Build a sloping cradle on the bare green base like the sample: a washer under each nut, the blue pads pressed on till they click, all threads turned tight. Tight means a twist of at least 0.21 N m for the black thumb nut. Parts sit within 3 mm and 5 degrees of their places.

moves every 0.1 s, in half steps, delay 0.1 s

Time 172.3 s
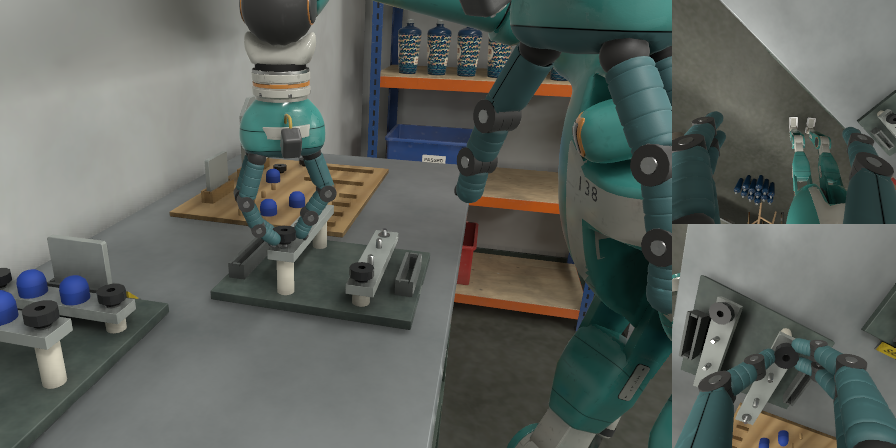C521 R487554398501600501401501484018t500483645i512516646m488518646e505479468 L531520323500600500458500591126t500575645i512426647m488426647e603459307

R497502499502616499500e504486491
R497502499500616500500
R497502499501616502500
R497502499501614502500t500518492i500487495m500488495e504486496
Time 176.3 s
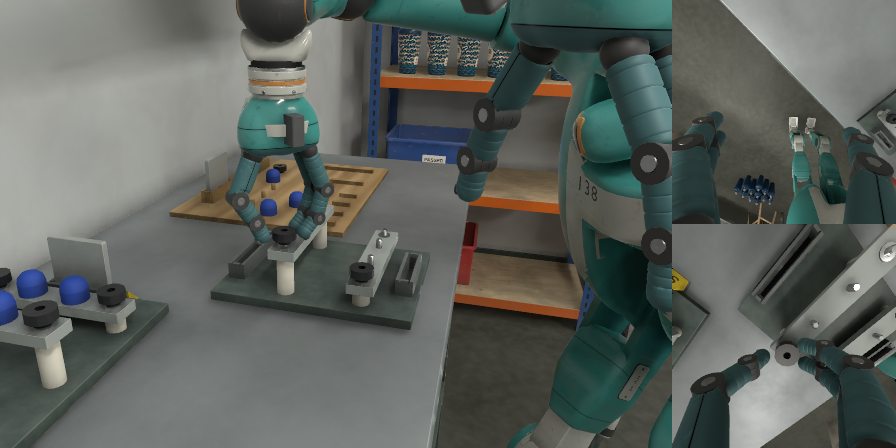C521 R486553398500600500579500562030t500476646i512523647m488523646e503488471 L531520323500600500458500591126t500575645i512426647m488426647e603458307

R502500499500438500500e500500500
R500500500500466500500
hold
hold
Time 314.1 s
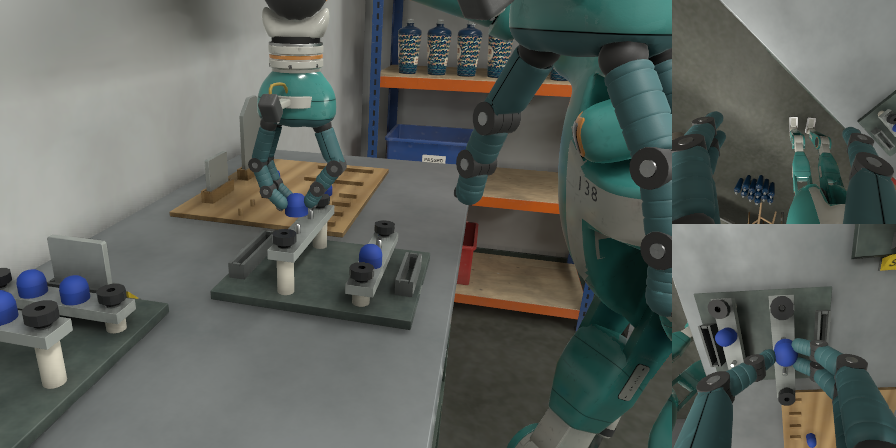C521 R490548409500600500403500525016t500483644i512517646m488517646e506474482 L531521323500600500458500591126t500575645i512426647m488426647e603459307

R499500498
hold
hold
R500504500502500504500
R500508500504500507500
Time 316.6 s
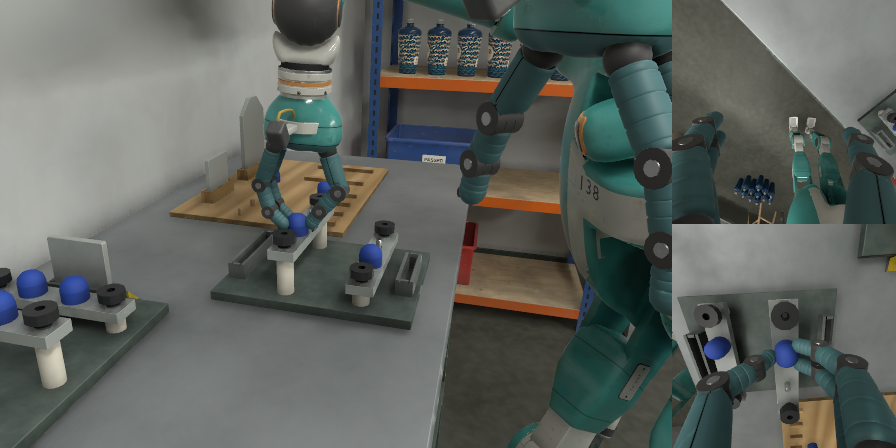C521 R490554409495600502403495525016t500484643i512517646m488517646e505476479 L531521324500600500458500591126t500575645i512426647m488426647e603459307

hold
hold
L499502498
Rt500520491i500484494m500484494
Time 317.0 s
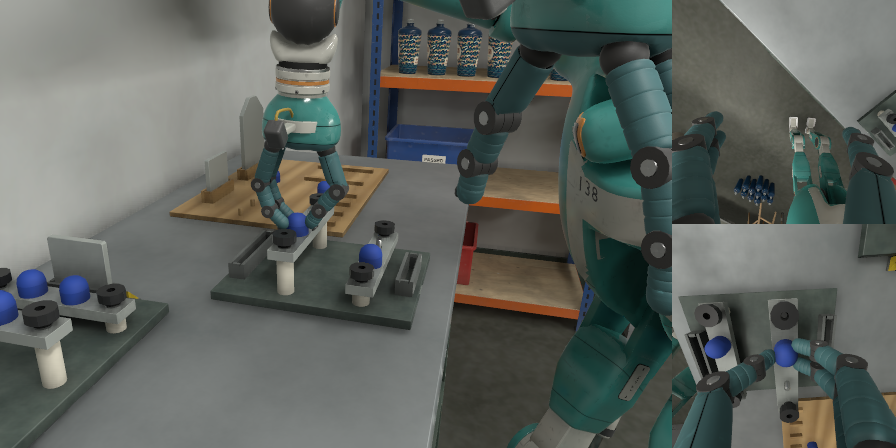C521 R490554409496600502403496525016t500484644i512516646m488517646e505476479 L531521323500600500458500591126t500575645i512426647m488426647e603459307

R499504498t500509497i500493498m500493498
Rt500499500i500501500m500501500
R497502499t500498500i500502500m500502500
R497498499t500497500i500503500m500503500
R499482503t500497500i500504500m500504500
R501464506t500494500i500506500m500505500
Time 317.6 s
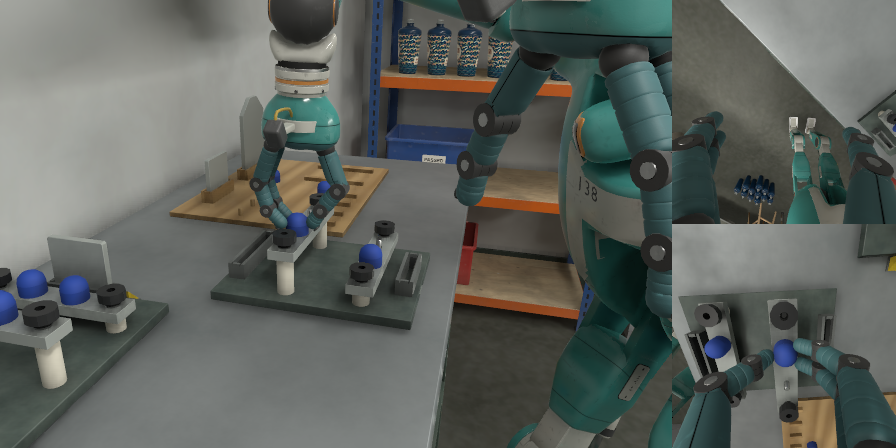C521 R490554409496600502403496525022t500480644i512519646m488519646e505476479 L531521323500600500458500591126t500575645i512426647m488426647e603459307

R503464534500494500500t500495501
R506476571499486498500t500496501i500504500m500503500
R506486602501482497500t500498501e519490598
R508494619501478497500e531490612
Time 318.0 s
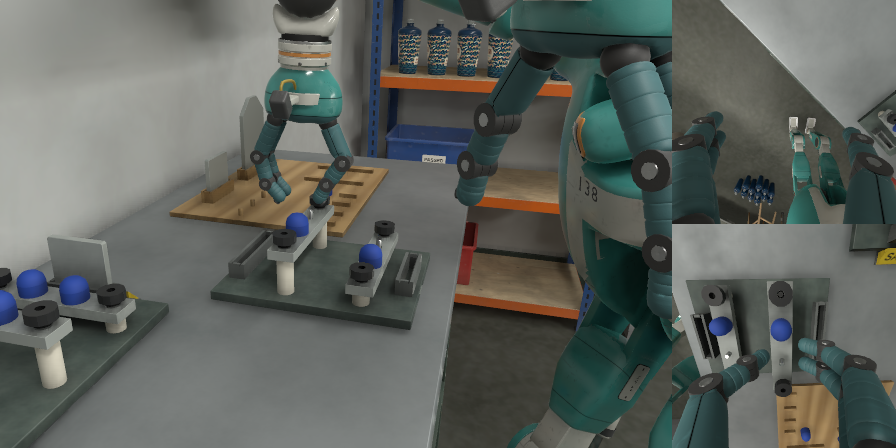C521 R490547417496600501402496520032t500475645i512524646m488524646e507473488 L531521323500600500458500591126t500575645i512426647m488426647e603459307

R509498625499476498500
R510498627498476496500t500499500
R510502627500476496500
R509502630501476497500
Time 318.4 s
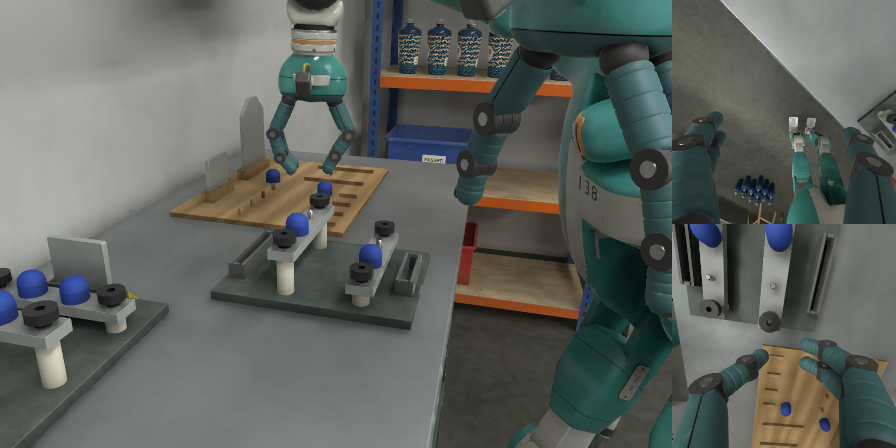C521 R492546444497600500400497503034t500474645i512525646m488525646e516473514 L531521323500600500458500591126t500575645i512426647m488426647e603459307

R510502627501476497500
R509504627501476497500
R509516621501476497500
R509532616503476496500
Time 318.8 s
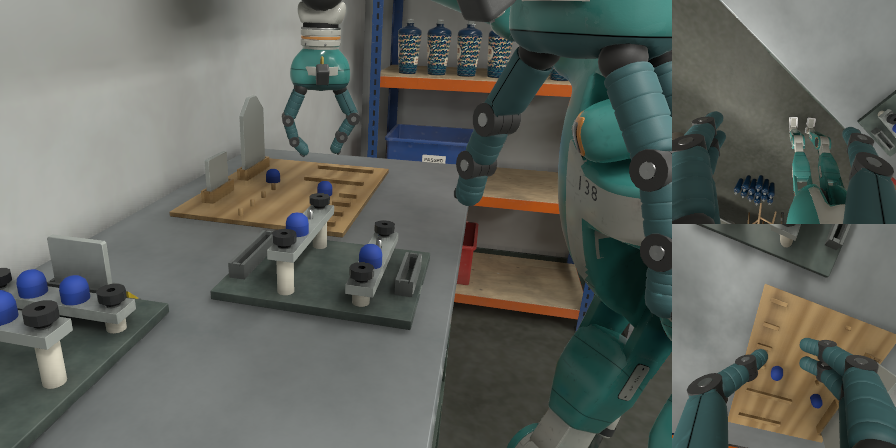C521 R494546472499600499401499485034t500474645i512525646m488525646e533476536 L531521323500600500458500591126t500575645i512426647m488426647e603459307

R507546590501484497500
R504558563
R502556535
R500546513
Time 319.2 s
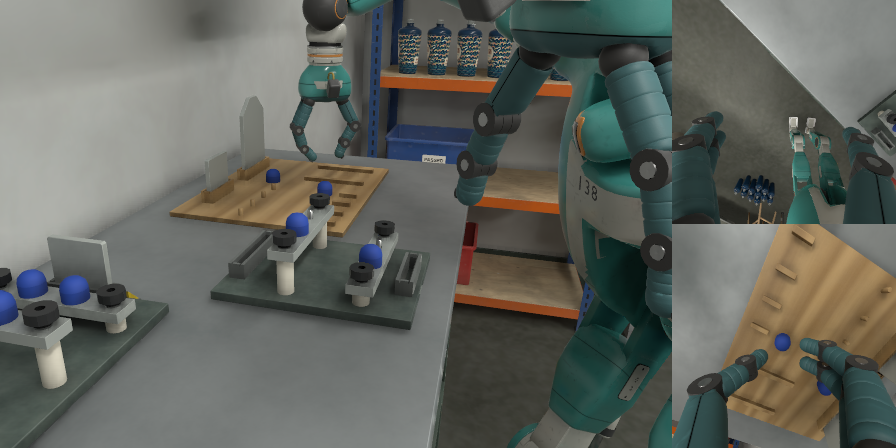C521 R495556493500600499404500473034t500474645i512525646m488525646e545478545 L531521323500600500458500591126t500575645i512426647m488426647e603459307

R499526503
R500510500
hold
hold
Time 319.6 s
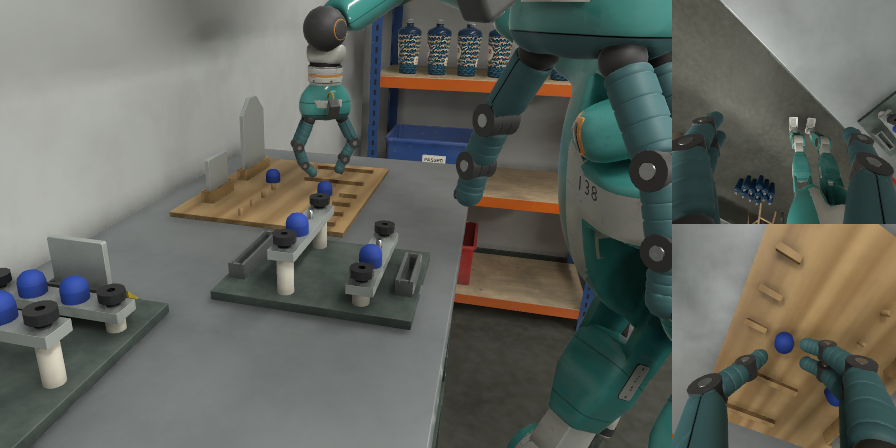C521 R495562494500600500404500473034t500474645i512525646m488525646e545478545 L531521323500600500458500591126t500575645i512426647m488426647e603459307

R503516501
R503530501503500501500
R503534501
R502530499
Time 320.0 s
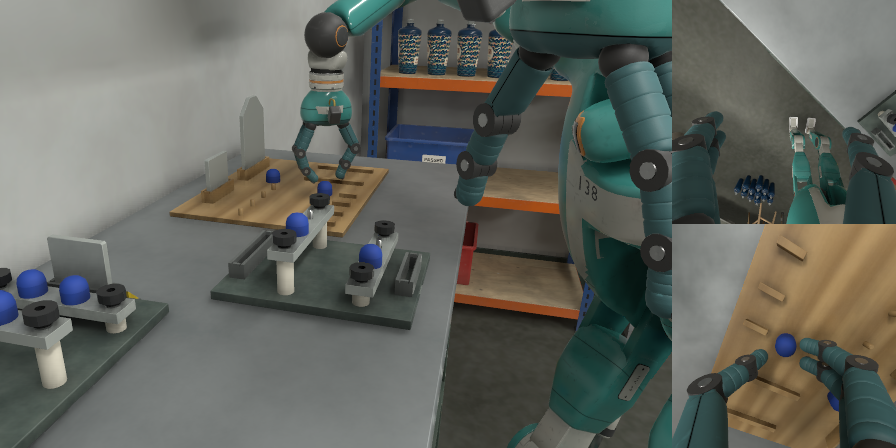C521 R496566495500600501404500473034t500474645i512525646m488525646e544478544 L531521323500600500458500591126t500575645i512426647m488426647e603459307

R500516500
hold
R500500500
hold
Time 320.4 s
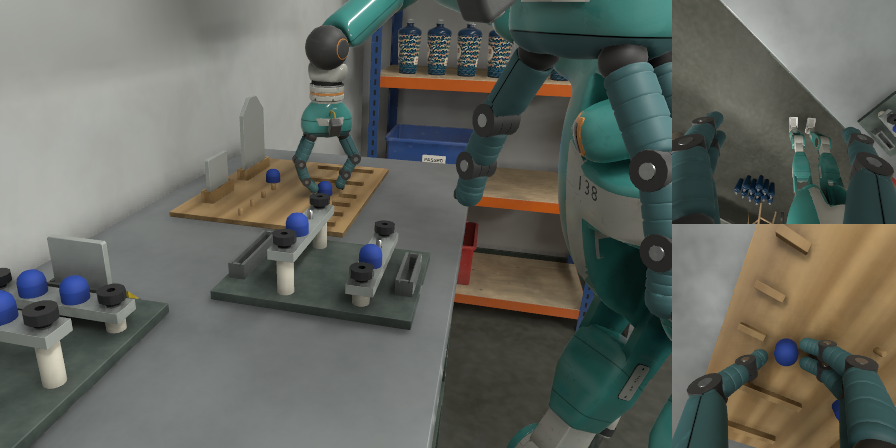C521 R496570495500600501404500473034t500474645i512525646m488525646e542479544 L531521323500600500458500591126t500575645i512426647m488426647e603459307

Rt500503500i500497500m500497500
Rt500511500i500489500m500490500
Rt500506499i500496499m500496499
Rt500501500i500498500m500499500
Rt500499500i500496500m500496500
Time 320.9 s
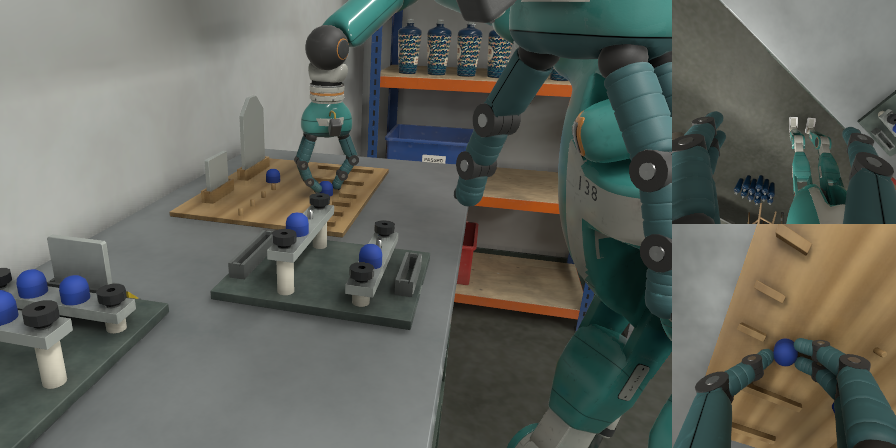C521 R496570495500600501404500473022t500480645i512519646m488519646e542479544 L531521323500600500458500591126t500575645i512426647m488426647e603459307

Rt500509498i500493499m500494499
Rt500519493i500486496m500486496
Rt500526488i500482492m500482492
R500498500i500482492m500482492
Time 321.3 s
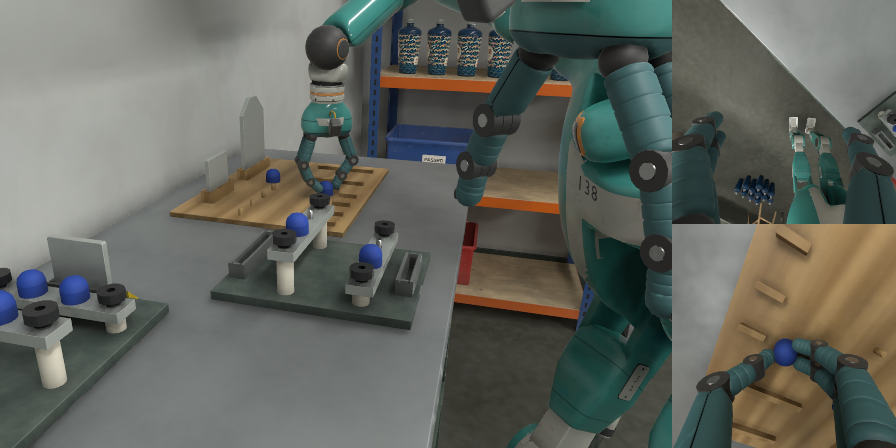C521 R496570495500600501404500473017t500483644i512517646m488517646e542479544 L531521323500600500458500591126t500575645i512426647m488426647e603459307

R500480500t500523489i500480492m500480492
R501460497500502500500
R505442482500508500500
R508434462500514500500
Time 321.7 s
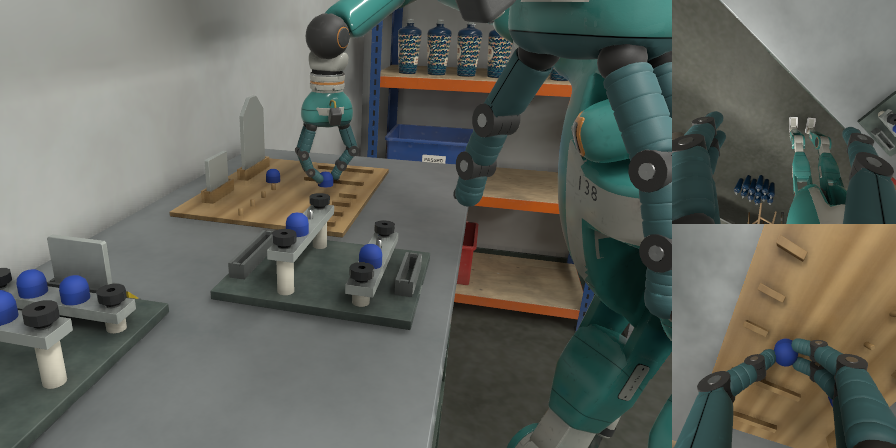C521 R496564494500600501403500475016t500484644i512516646m488517646e544478545 L531521323500600500458500591126t500575645i512426647m488426647e603459307

R515442432500518500500
R520456405500520500500
R525472389499522498500e438488451
R528486381499522498500
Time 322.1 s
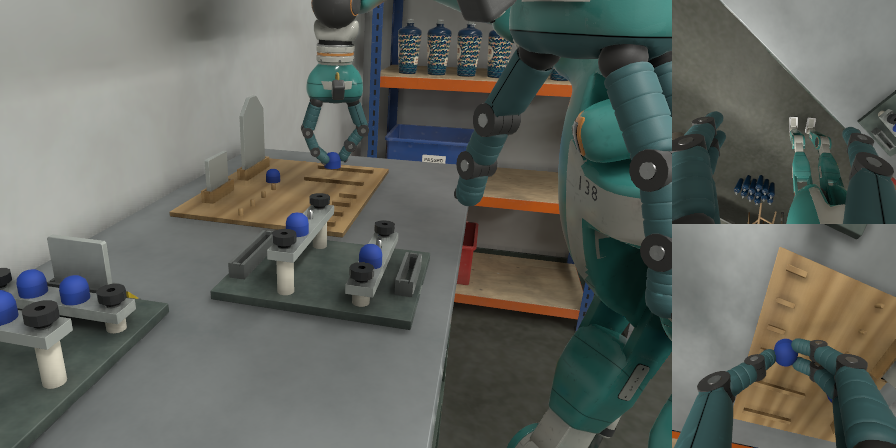C521 R500552477500600501401500489016t500484644i512516646m488517646e539477541 L531521323500600500458500591126t500575645i512426647m488426647e603459307

R527494379498522501500
R528500381498524501500
R528500381498524501500e431486402
R528500381500524500500e437484391
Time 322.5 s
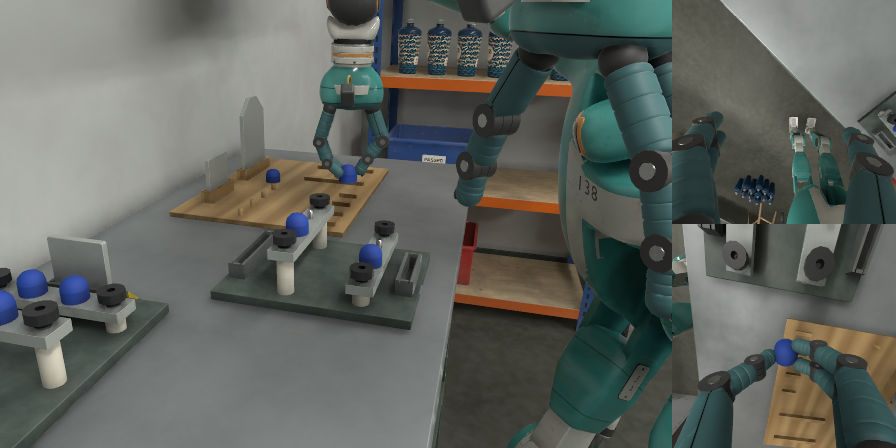C521 R506551451500600500400500506016t500484644i512516646m488517646e523474525 L531521323500600500458500591126t500575645i512426647m488426647e603459307

R527502384500522500500e446490391
R525506389497520499500e457496392
R523510406497516499500
R518514424498512501500
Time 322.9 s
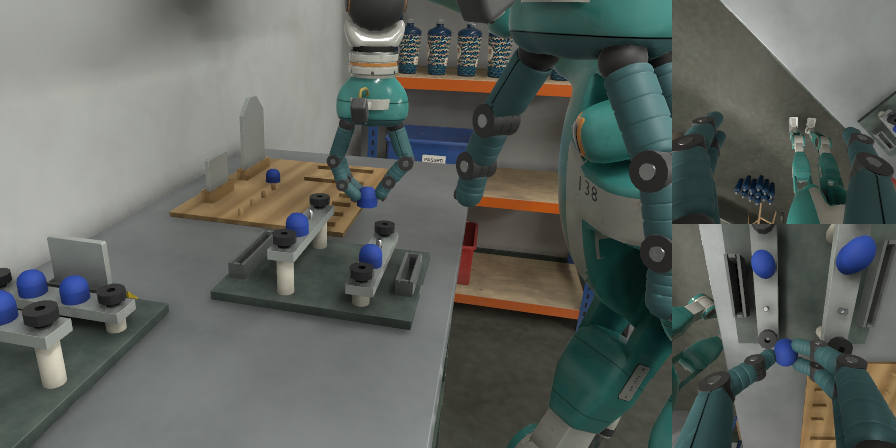C521 R512552426500600500402500521016t500484644i512516646m488517646e511472500 L531521323500600500458500591126t500575645i512426647m488426647e603459307

R512520447
R507522470
R503514487
hold
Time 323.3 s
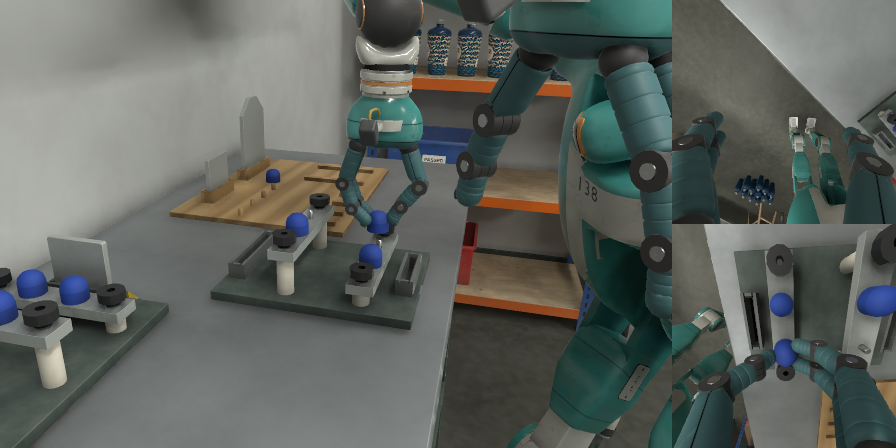C521 R515556416500600500403500525016t500484644i512516646m488517646e507474487 L531521323500600500458500591126t500575645i512426647m488426647e603459307

hold
hold
R502502499
R502508499504500503500
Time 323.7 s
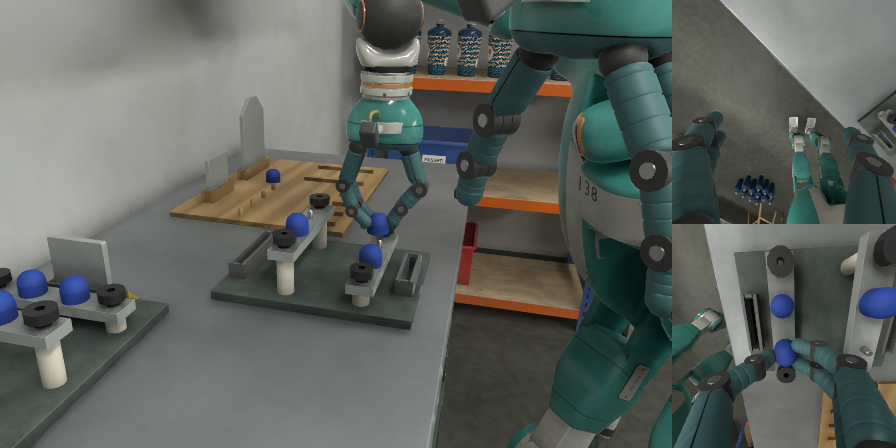C521 R515556416500600500403500525016t500484644i512516646m488517646e507474487 L531521323500600500458500591126t500575645i512426647m488426647e603459307

R503510501506500504500
R501510502
R500510500
R500512500
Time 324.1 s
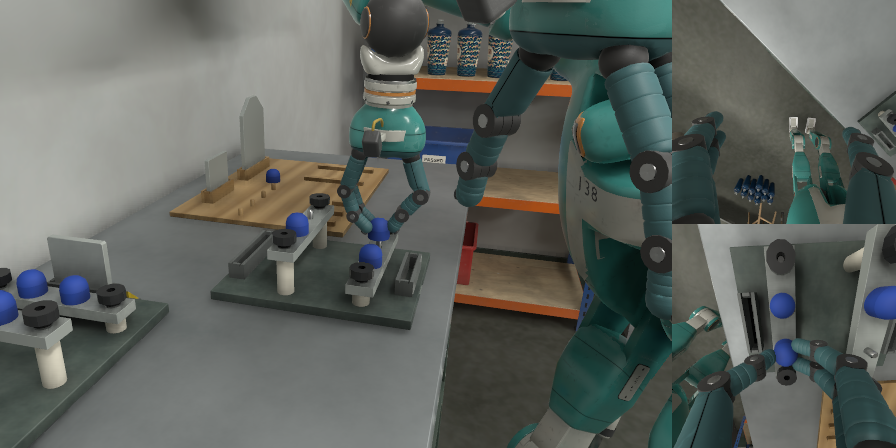C521 R515558416498600502403498525016t500484644i512516646m488517646e506474485 L531521323500600500458500591126t500575645i512426647m488426647e603459307

R500510500
R500510500
R500510500
R500510500
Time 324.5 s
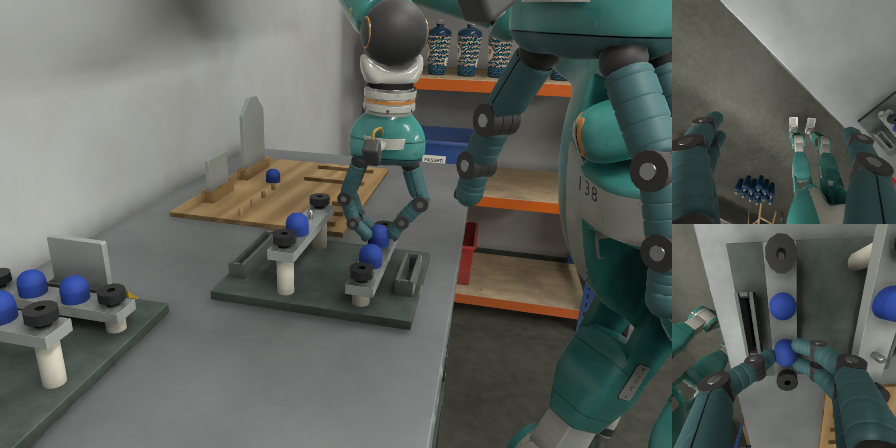C521 R515560416498600502403498525016t500484644i512516646m488517646e506476484 L531521323500600500458500591126t500575645i512426647m488426647e603459307

R500510500
R500510500
R500514500502500499500
R500518500
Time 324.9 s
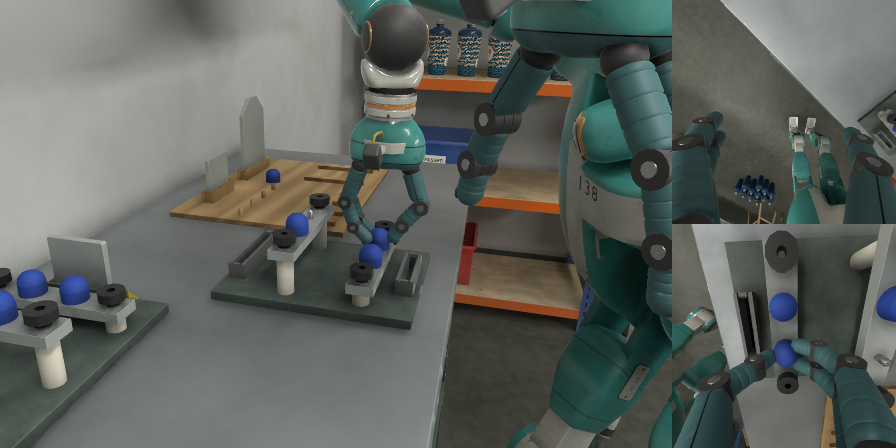C521 R515561416498600502403498525016t500484644i512516646m488517646e506476484 L531521323500600500458500591126t500575645i512426647m488426647e603459307

R498522501
R498526501
R498530501
R498534501t500523489i500482493m500482493
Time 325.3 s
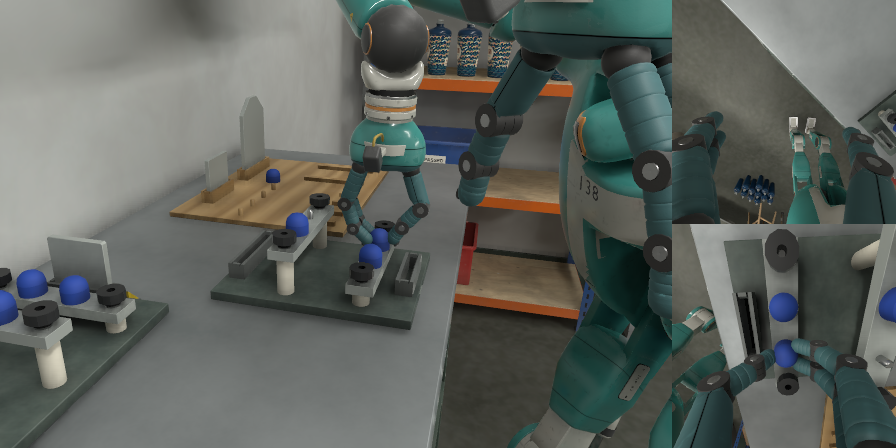C521 R516562416498600503403497525016t500484644i512516646m488517645e505477483 L531521323500600500458500591126t500575645i512426647m488426647e603459307

R498536501
R497500499 L496502497
hold
R497504499500500500500
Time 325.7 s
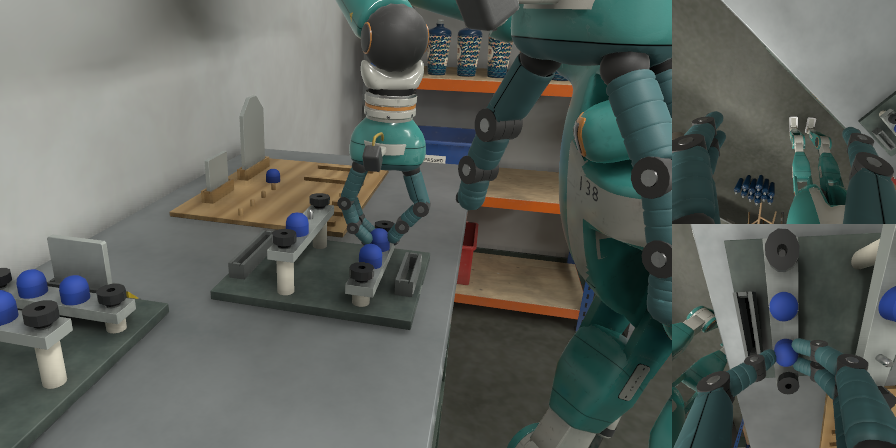C521 R516562416499600503403498525016t500484644i512516646m488517645e505477483 L531522323501600500458500591126t500575645i512426647m488426647e603459306

hold
hold
L497502499
Rt500512495i500491497m500491497
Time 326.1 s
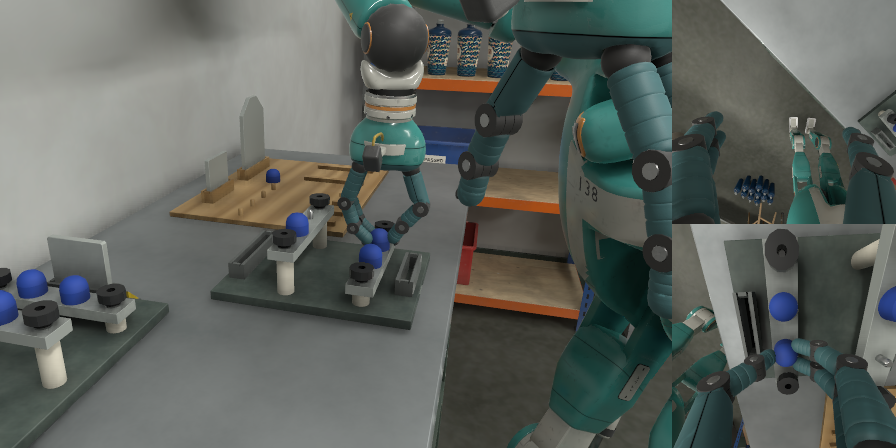C521 R516562416498600503403498525016t500484644i512516646m488517646e505477483 L531521323500600500458500591126t500575645i512426647m488426647e604459306

Rt500501500i500500501m500499500
R498502501t500499500i500501500m500501500
R500498500t500498500i500503500m500503500
R500488500t500497500i500504500m500504500
R499470503t500495500i500507500m500506500
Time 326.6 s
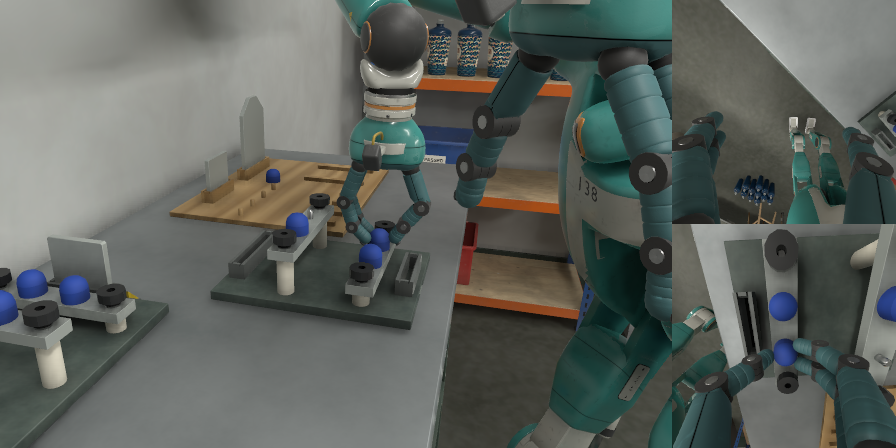C521 R515561416498600503403498525021t500481644i512519646m488519646e505477484 L531521323500600500458500591126t500575645i512426647m488426647e603459307

R497464521500496500500t500494500
R494472555500490500500t500495501
R488482584499484498500m500502500
R487490605499478498500m500501501e535494610
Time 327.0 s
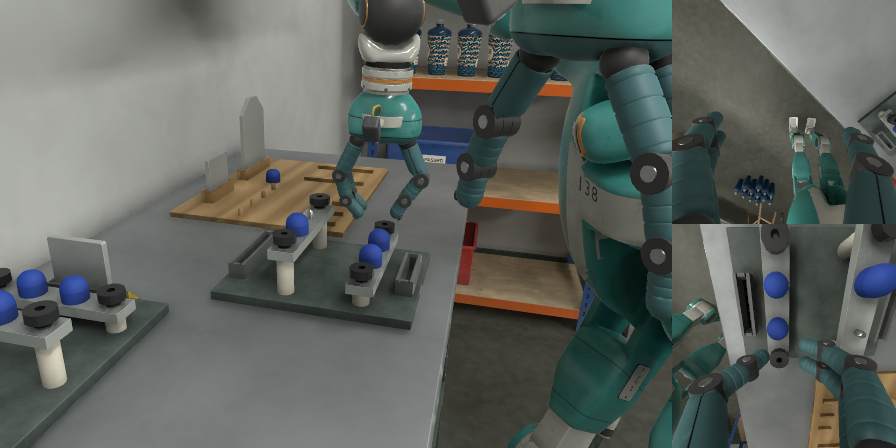C521 R514554424498600502402498520032t500475645i512524646m488524646e507474491 L531521323500600500458500591126t500575645i512426647m488426647e603459307

R486496616499474498500
R484498622499474498500
R481502619501474497500
R473500616502474499500
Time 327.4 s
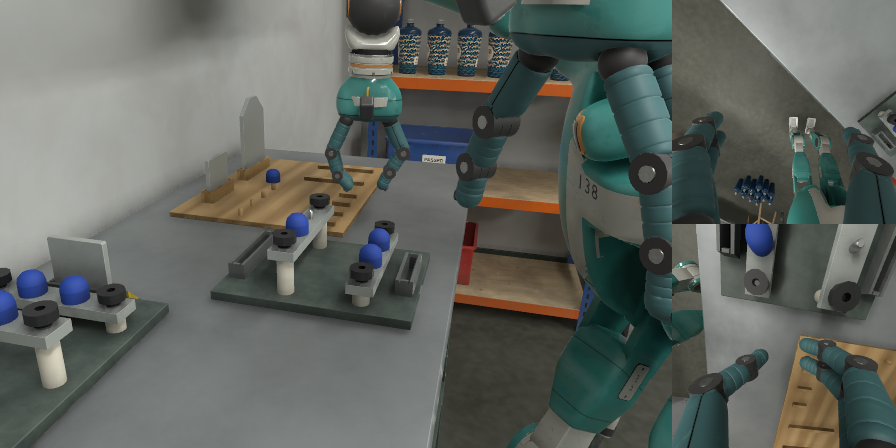C521 R511553450499600501400499501034t500474645i512525646m488525647e518474518 L531521323500600500458500591126t500575645i512426647m488426647e603459307

R464502616500474500500
R454502614500474500500
R445500610502474499500
R437500603501474497500
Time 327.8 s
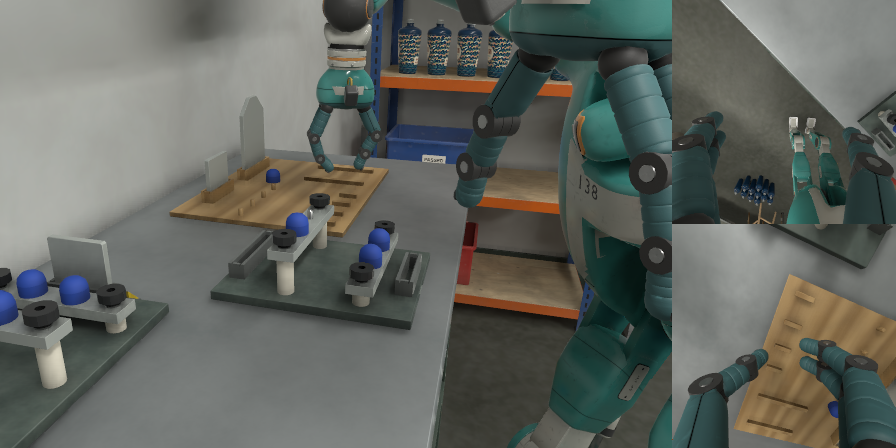C521 R502553475499600500402499482034t500474645i512525646m488525647e535476538 L531521323500600500458500591126t500575645i512426647m488426647e603459307

R430502597499474498500
R423502592500474500500
R421504588500474500500
R422508586502474499500
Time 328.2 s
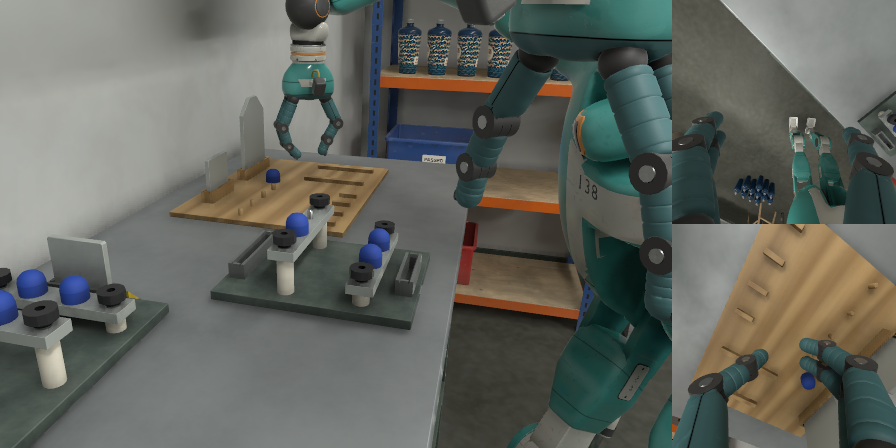C521 R485554497500600500407500463034t500474645i512525646m488525647e542477543 L531521323500600500458500591126t500575645i512426647m488426647e603459307

R431518572502478499500
R444526559500484500500
R461532542501490502500
R478534524
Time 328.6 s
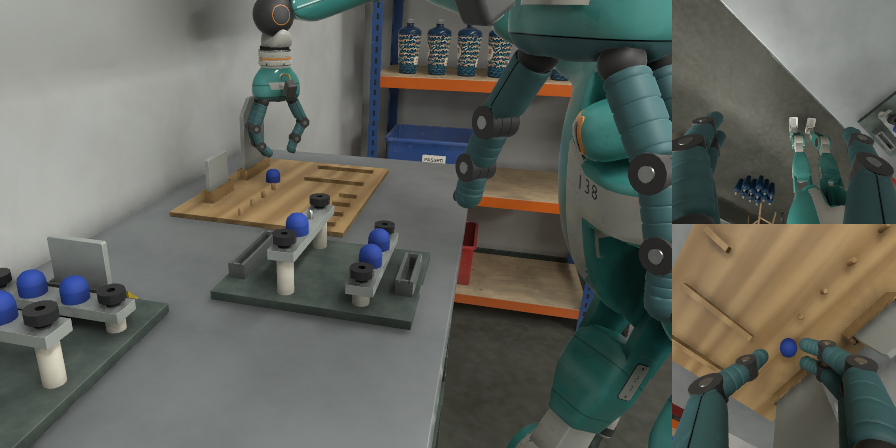C521 R471558512501600499413501450034t500474645i512525646m488525647e538479541 L531521323500600500458500591126t500575645i512426647m488426647e603459307

R490526512
hold
hold
hold
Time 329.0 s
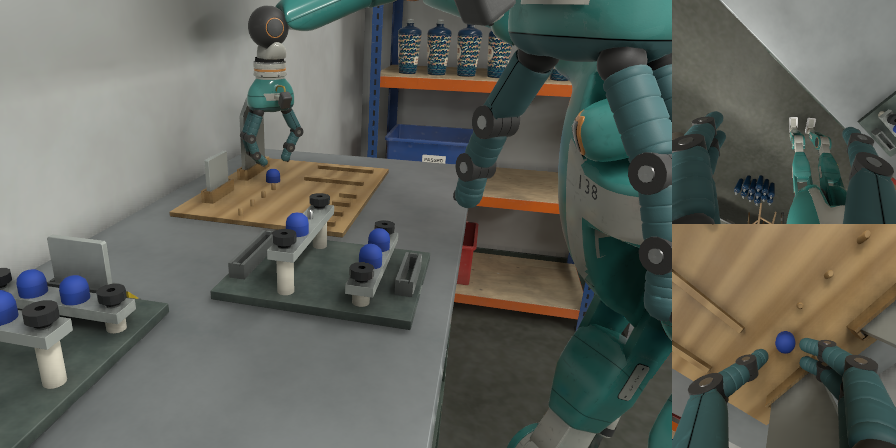C521 R469562514500600500414500449034t500474645i512525646m488525647e536480540 L531521323500600500458500591126t500575645i512426647m488426647e603459307

hold
R502516499
R502532499
R502536499
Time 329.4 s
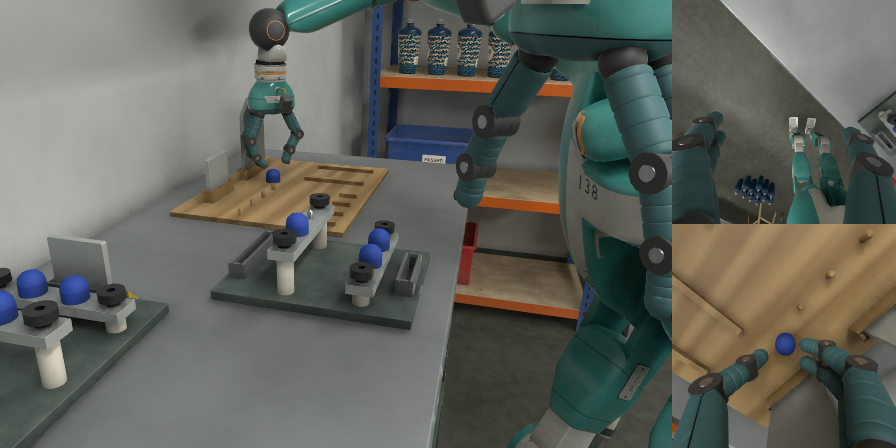C521 R470565514500600500414500449034t500474645i512525646m488525647e536480540 L531521323500600500458500591126t500575645i512426647m488426647e603459307

R500528500
R500516500
R500506500
hold
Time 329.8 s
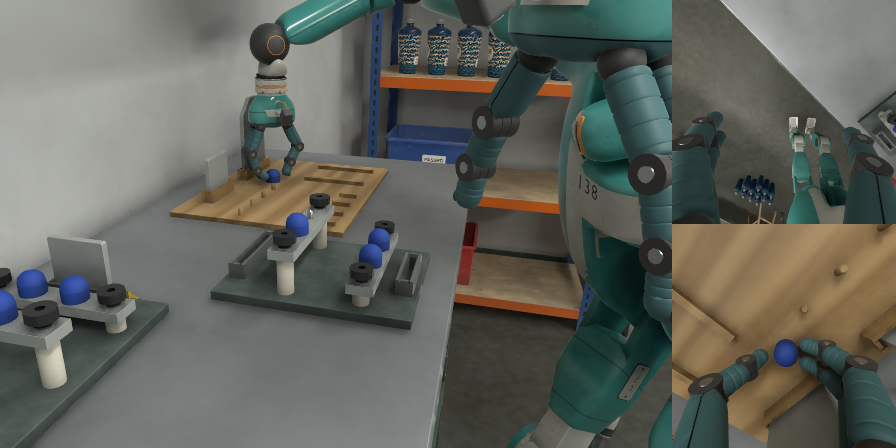C521 R470570514500600500414500449034t500474645i512525646m488525647e534482539 L531521323500600500458500591126t500575645i512426647m488426647e603459307

hold
Rt500508500i500492500m500494499
Rt500510500i500490500
Rt500505500m500494500
Rt500505500m500496500
Rt500500499i500501500m500496500
